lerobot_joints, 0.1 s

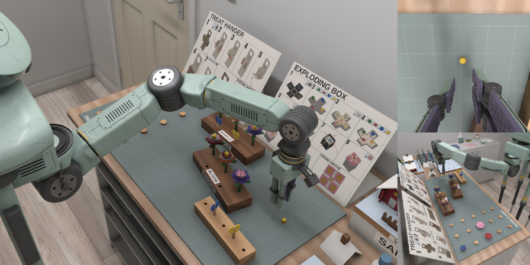R joints -5 110 90 77 70 95 16, 700 -336 90, -1 1 -100, -100 -2 1, 23. Torso joints 613. Base. Camera 78 -826 955, 44 62 -65, 82 -57 1
{"j1.pos": -5.3, "j2.pos": 110.3, "j3.pos": 89.9, "j4.pos": 77.5, "j5.pos": 69.8, "j6.pos": 94.8, "j7.pos": 16.1, "grip.pos": 19, "t1.pos": 612.8, "forward.pos": 0.0, "left.pos": 0.0, "turn_left.pos": 0.0}

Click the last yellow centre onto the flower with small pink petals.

{"j1.pos": -3.3, "j2.pos": 108.0, "j3.pos": 92.0, "j4.pos": 77.2, "j5.pos": 71.9, "j6.pos": 92.1, "j7.pos": 15.2, "grip.pos": 19, "t1.pos": 612.9, "forward.pos": -0.2, "left.pos": 0.2, "turn_left.pos": 0.0}
